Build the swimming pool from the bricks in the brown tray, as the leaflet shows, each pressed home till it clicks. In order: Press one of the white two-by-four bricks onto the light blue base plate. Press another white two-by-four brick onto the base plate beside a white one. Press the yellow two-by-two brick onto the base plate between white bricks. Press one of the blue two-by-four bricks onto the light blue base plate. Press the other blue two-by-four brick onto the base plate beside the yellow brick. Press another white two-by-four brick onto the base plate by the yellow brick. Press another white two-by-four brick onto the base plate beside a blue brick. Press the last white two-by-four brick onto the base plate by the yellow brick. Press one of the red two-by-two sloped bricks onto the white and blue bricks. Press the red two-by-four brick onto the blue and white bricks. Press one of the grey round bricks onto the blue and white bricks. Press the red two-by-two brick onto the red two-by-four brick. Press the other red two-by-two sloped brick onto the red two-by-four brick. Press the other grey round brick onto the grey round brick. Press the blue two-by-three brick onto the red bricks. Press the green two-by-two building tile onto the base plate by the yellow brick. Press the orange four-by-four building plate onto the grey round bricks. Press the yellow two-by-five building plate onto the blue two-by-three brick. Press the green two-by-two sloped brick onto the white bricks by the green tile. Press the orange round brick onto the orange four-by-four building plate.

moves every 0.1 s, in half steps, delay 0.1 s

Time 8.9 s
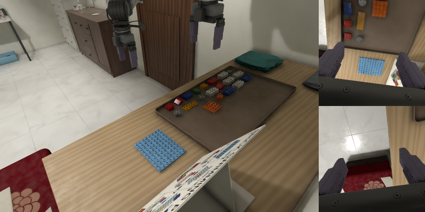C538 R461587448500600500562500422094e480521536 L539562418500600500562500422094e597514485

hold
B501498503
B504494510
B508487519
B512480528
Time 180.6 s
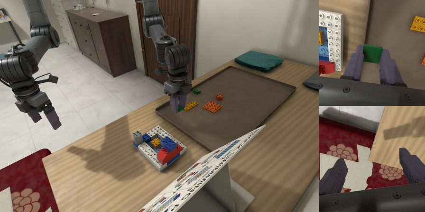C538 R392608376500600500591500459094e371556463 L511616393500600501577500563031e491558483

L438500419
L458500447
L478500474
L493500491
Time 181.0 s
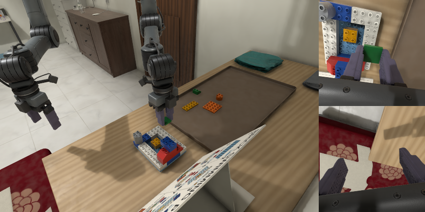C538 R392608375500600500591500459094e371556463 L499616378500600500577500564031e489554468

hold
hold
hold
L500508502
L500518500
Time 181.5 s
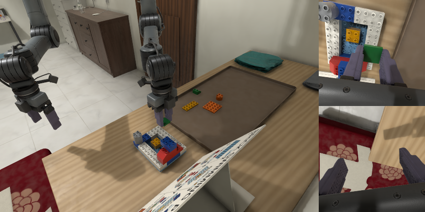C538 R392608376500600500591500459094e371556463 L498616377500600500577500564031e489554467

L500532500
L500542500
L500546500
L500544500
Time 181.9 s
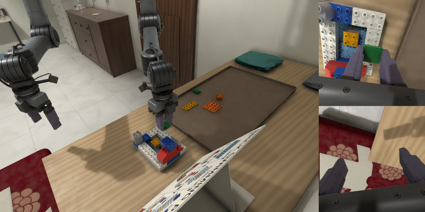C538 R392608375500600500591500459094e371556463 L499623378500600500577500564031e488554466

L500538500500500500500
L500530500
L500518500
L500508500
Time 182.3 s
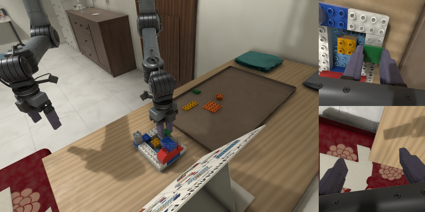C538 R392608376500600500591500459094e371556463 L498632377500600500577500564031e487553464

L500504500
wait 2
L502504500
L502506502
L500510504
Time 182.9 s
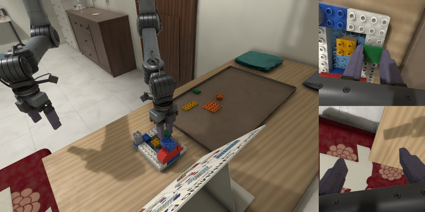C538 R392608376500600500591500459094e371556463 L498632377500600500577500564031e487553463

L500514506
L499520508
L499524508
L499528510
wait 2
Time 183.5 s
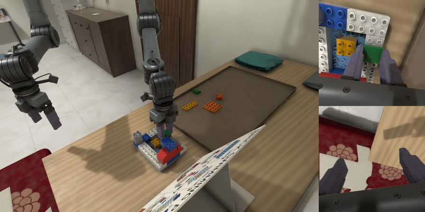C538 R393608375500600500591500459094e371556463 L498632377500600500577500564031e487553463

L500516506
L500504502
L500500500
L502500500
hold
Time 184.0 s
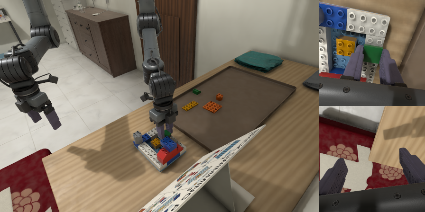C538 R392608376500600500591500459094e371557463 L498632377500600500577500564031e487553463

L500502502
hold
L498502500
L500502500
hold
L500504502
L500506502
L500512504
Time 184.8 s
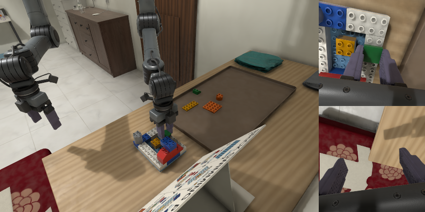C538 R392608375500600500591500459094e371556463 L499633377500600500577500564031e487553463

L500518506
L499520508
L499520510
hold
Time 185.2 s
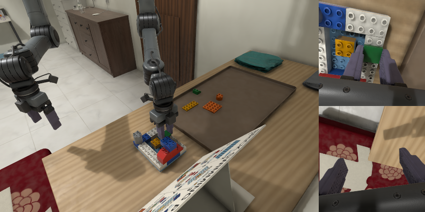C538 R392608375500600500591500459094e371556463 L499633377500600500577500564031e487553463

hold
L500510506
L500502502500500500510
hold
L500500500
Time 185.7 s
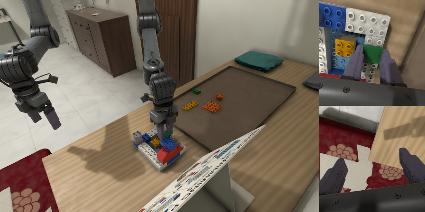C538 R392608375500600500591500459094e371557463 L499633378500600500577500564031e487553463

hold
hold
L500500500
L500498500
L500486500
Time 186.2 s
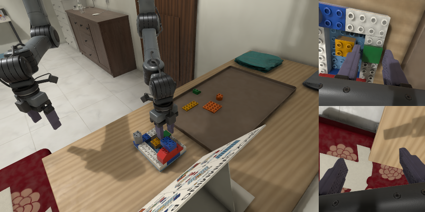C538 R392608375500600500591500459094e371556463 L499633378500600500577500564041e487553463

L502474500
L508474507
L519480518502500500535
L545486538502498500500
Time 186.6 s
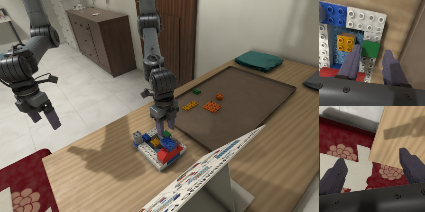C538 R392608375500600500591500459094e371556463 L500628379500600500577500564041e487553465

L572490558
L588498575500498500500
L596502582500496500500
L598506582
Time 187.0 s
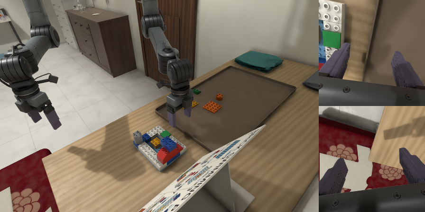C538 R392608376500600500591500459094e371556463 L517627392500600500576500565076e491557475

L598508582500498500500
L598510582500496500500
L598510582
L590510575500498498500
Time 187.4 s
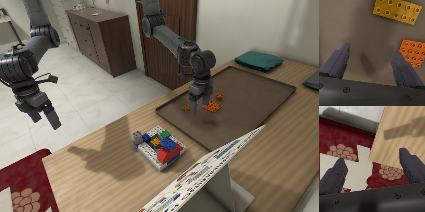C538 R392608376500600500591500459094e371556463 L539628410499600500574501567076e492558485

L577510564500498498500
L553508544500498500500
L528504522
L510502507
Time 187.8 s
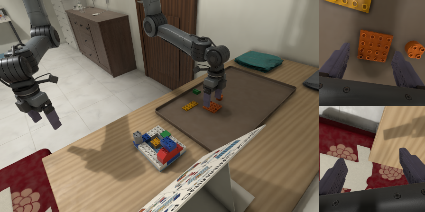C538 R392608376500600500591500459094e371556463 L554630422499600500573501568076e494559488

hold
hold
hold
L500506498
L500514498
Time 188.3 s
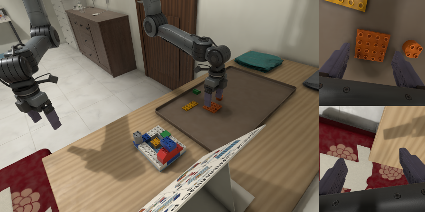C538 R392608376500600500591500459094e371556463 L555630423500600500573500568076e494559488

L500524498
L500530500
L500530500
L500524500500500500478
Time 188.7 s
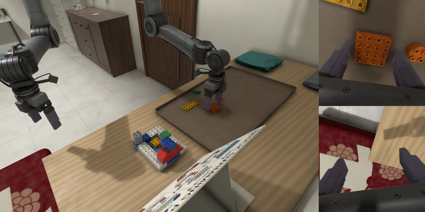C538 R392608375500600500591500459094e371556463 L555635422500600500573500568076e495558487

L500512500
hold
hold
hold
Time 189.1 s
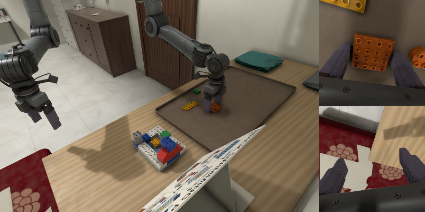C538 R392608376500600500591500459094e371556463 L555639422500600500573500568068e496558486

hold
L498500500
L490492495
L479482486
L454474468
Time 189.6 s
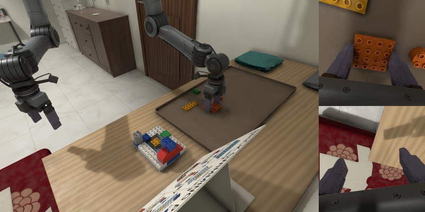C538 R392608376500600500591500459094e371556463 L554638422500600500573500568063e495558486

L426470452
L406466440500502500500
L399464434
L397462432500502500500
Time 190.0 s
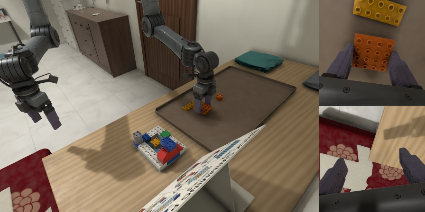C538 R392608376500600500591500459094e371556463 L539631413500600500574500568063e491559488

L397462432500504500500
L397466432
L397470432500502502500
L397472434
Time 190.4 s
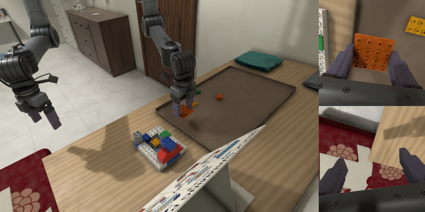C538 R392608376500600500591500459094e371556463 L515623398501600500575500566063e490558484

L397476434500502502500
L399482432
L399486432500502500500
L405490438500502500500
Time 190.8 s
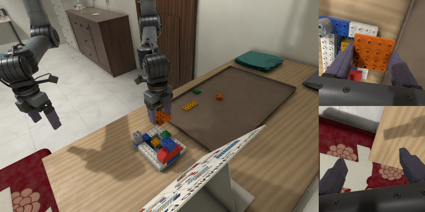C538 R392608376500600500591500459094e371556463 L492618383500600500576500565063e487556473

L416494447500502500500
L445498464
L471500482
L490500495
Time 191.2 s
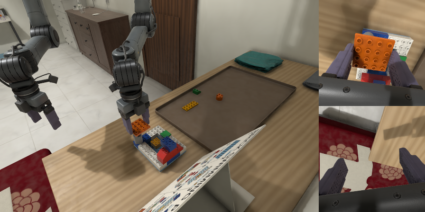C538 R392608375500600500591500459094e371556463 L474616372501600501576499564063e481551460

hold
hold
L500510500
L500520502500502500500
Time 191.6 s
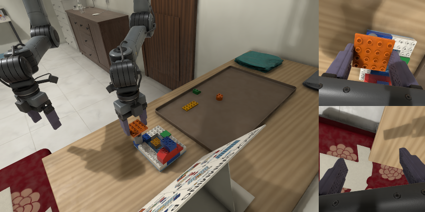C538 R392608376500600500591500459094e371556463 L472616371500600500576500565063e481551460

L500528502
L502530502
L502520500
L500508500
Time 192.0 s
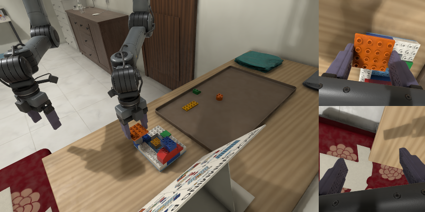C538 R392608376500600500591500459094e371556463 L473622372500600501577500564063e480550459

L498502500
hold
L500502500
hold
L500504500
L500506502
L500512504
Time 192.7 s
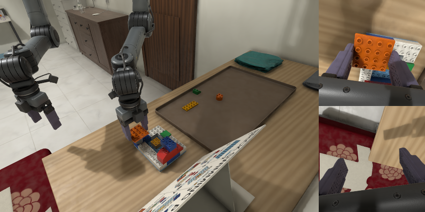C538 R392608376500600500591500459094e371556463 L473623371500600500577500564063e479550459

L502518506
L501520508
L501518508
L501520510
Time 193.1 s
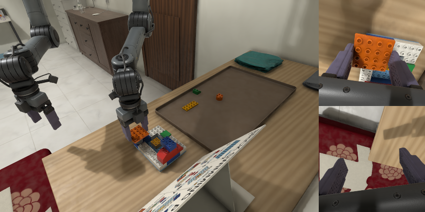C538 R392608375500600500591500459094e371556463 L473624371500600500577500564063e479550459

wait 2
L500510504
L500502500500500500510
L500500500
hold
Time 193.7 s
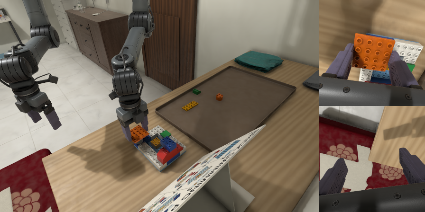C538 R392608375500600500591500459094e371557463 L473624371500600500577500564063e479550459

hold
L500498500
L500482500
L502466500
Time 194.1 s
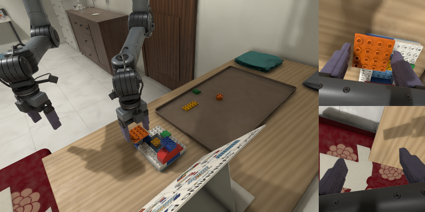C538 R392608376500600500591500459094e371556463 L473624371500600500577500564073e479550459

L508464507500504500500
L517470515502514500471
L537480537502532500500
L556490559500548500500
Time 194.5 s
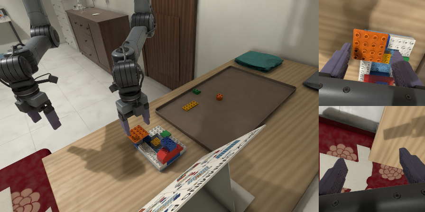C538 R392608375500600500591500459094e371556463 L474616373500600500580500560073e482552462

L570500574500560500500
L578506578500566500500
L580514580500568500500
L578522580500568500500
